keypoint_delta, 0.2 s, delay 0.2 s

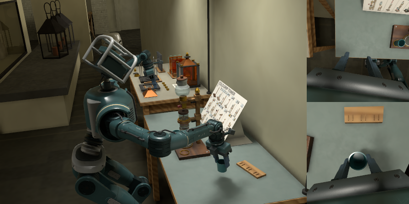R 269 808 1304, 21 96 16, 64 -1 -77, 50. L -30 628 1997, 25 97 1, 0 1 -100, 52. Base. Camera 897, -2 35 94, 100 7 0

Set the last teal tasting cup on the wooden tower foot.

R445494582505499494492500510 L500500500
